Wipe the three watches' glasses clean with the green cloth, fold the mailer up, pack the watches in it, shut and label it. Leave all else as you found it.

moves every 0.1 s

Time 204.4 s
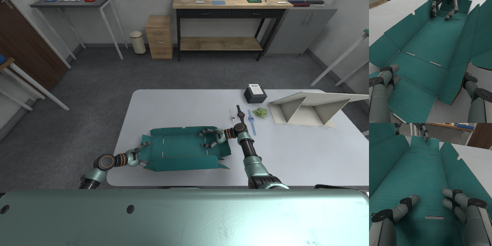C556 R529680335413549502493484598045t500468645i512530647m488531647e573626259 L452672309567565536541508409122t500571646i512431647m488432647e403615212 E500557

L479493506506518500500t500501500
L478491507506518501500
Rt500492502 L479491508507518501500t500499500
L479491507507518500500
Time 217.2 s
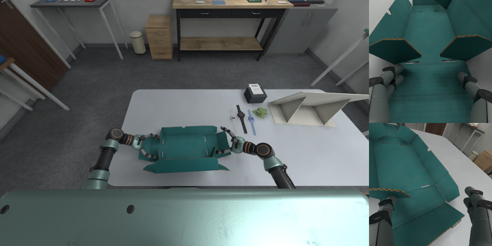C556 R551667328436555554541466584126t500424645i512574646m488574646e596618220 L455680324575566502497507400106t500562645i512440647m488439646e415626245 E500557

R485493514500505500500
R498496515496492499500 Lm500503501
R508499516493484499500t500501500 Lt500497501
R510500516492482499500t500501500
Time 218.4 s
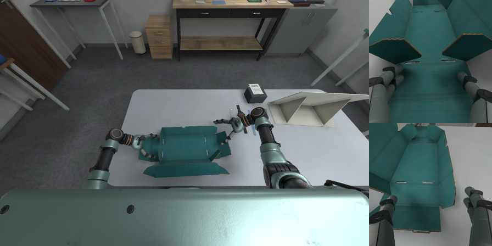C556 R555669342424564493489497599126t500425646i512574646m488574646e586619268 L455680324575566502497507400106t500562646i512440647m488439647e415626245 E500557

R497511492490490498500 Lt500495501m500504500
R498509481496491498500
R498505473502491498500
R496502471505490498500
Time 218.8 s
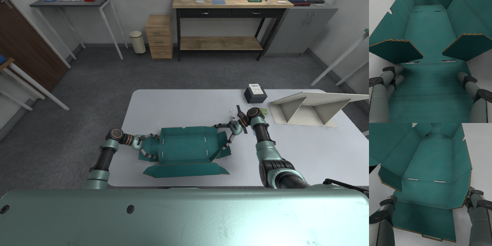C556 R554673333428565478474504596126t500425646i512575646m488574646e583619271 L455680323575566502496507400106t500562645i512440647m488439646e415626244 E500557

R493500474506486498500 Lm500504501
R489500480506484498500i500497501
R481501485505486498500 Lt500495501
R473502488504491499500i500496502
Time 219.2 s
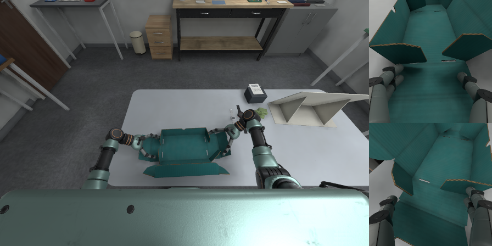C556 R549673326434569470457498590126t500425646i512575646m488574646e580622265 L455680324575566502496507400106t500562645i512440647m488439646e415626245 E500557

R469502492502500501500
R469502495499509502500 Lt500494501m500505502
R470502498498515503500
R472502499498516503500
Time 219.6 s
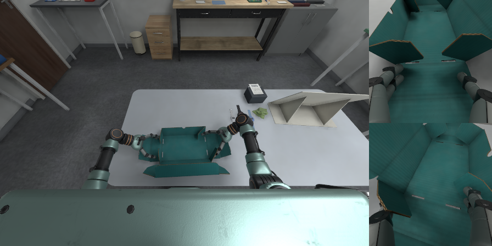C556 R537674325429567479468497595126t500425646i512571648m488574646e574626259 L455680324575566502497507400105t500562645i512440647m488439647e415626245 E500557

R471503498498515503500i500501500
R470503498498515502500
R469503498499516502500i500501499
R471503498499515501500t500502500i500501499
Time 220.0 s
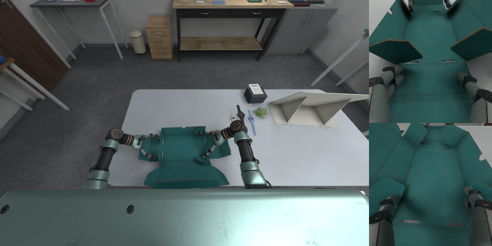C556 R525675324424565493489499599126t500425646i512572647m488573647e568628251 L455680324575566502497507400105t500562645i512440647m488439647e415626245 E500557

R481502501499510501500
R491501506t500501500
R499500508500501500500 Lm500506501
R500500508m500501500
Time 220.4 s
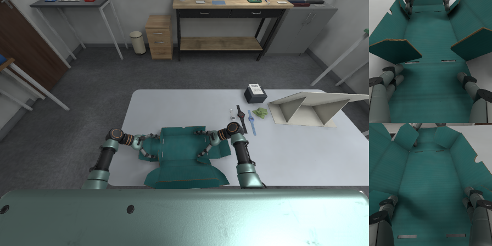C556 R521676326424564497495500600126t500426646i512573647m488571647e564629249 L455680324575566502497507400105t500562645i512440647m488439647e415626245 E500557

R500500501t500499500
R500501494m500504499
R500501488m500505498
R500500487
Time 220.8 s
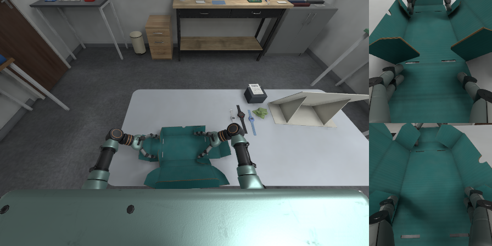C556 R521676324424565497495499600126t500426646i512573647m488574647e564629247 L455680324575566502497507400105t500562645i512440647m488439647e415626245 E500557

R500500491 Lm500506500
hold
Rt500498499
Lm500506501
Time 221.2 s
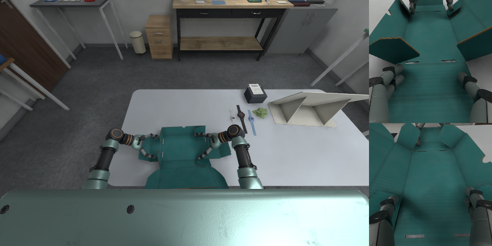C556 R521676322424565497495499600126t500427646i512573647m488575646e565629245 L455680324575566502496507400105t500562645i512440647m488440646e415626245 E500557

R501500499t500501499i500496500m500496500
R512498503t500510503i500492503m500491503
R525496507t500524505i500482504m500481505
R536495510t500531504i500477504m500476505
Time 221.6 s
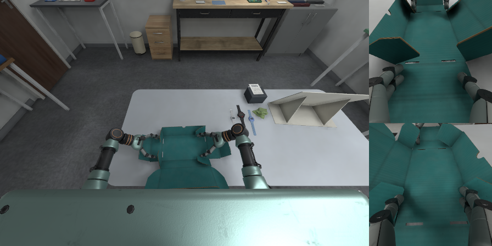C556 R528675324424565497495499600101t500443650i512560650m488561650e569629247 L455680324575566502496507400105t500562645i512440647m488440646e415626245 E500557

R539495509t500526502i500479503m500479503
R539493508t500525497i500480500m500479500 Lm500506502
R538489509t500519496i500483499m500483499 Lt500494502
R530477513t500474495i500518495m500518495
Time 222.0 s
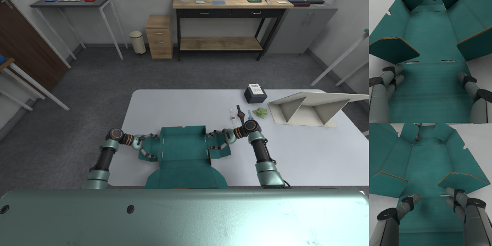C556 R544672328424565497495499600049t500471648i512537651m488538651e582626250 L455680324575566502497507400105t500562646i512440647m488440647e415626245 E500557

R521464519501500500500t500474497i500516496m500516496
R507466516504500498500t500506497i500487496m500486496
R500482507t500513498i500484498m500484498
Rt500503499i500497499m500496499 Lt500493501m500505501
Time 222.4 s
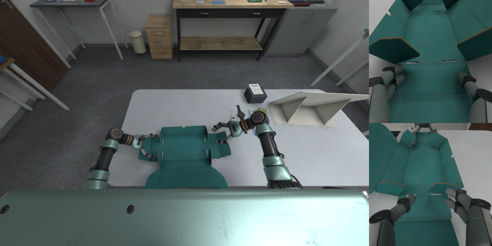C556 R547661332425566499495496600057t500462646i512537647m488537647e587623254 L455680324575566502497507400105t500562646i512440647m488440647e415626245 E500557

Rt500484499i500516499m500516499
Rt500480500i500520500m500520500 L500500500500500500500
hold
Lt500497500
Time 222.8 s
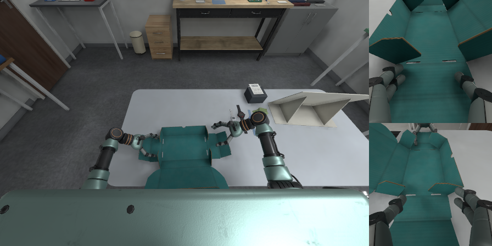C557 R547661332425566499495496600095t500443646i512556647m488556647e587623253 L455679324575566502497507400098t500556647i512440647m488442647e415626244 E500557

Lt500504499m500503500
Lt500505499m500501500
R500499499 Lt500506499
R497493502502500498500 L500503497t500504499m500501500
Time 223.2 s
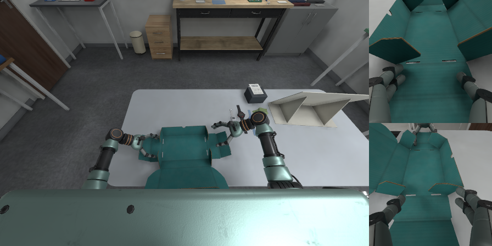C557 R547661332425566499495496600098t500442646i512557647m488557647e587623253 L455680324575566502497507400103t500561646i512440647m488442647e415626244 E500557

R493484506506501495500 L500506496500500501500t500503499m500501500
R487477509510502492500 L500508496m500499500
R481474509514502491500
R482479507511501493500 L499508497501500501500t500503500
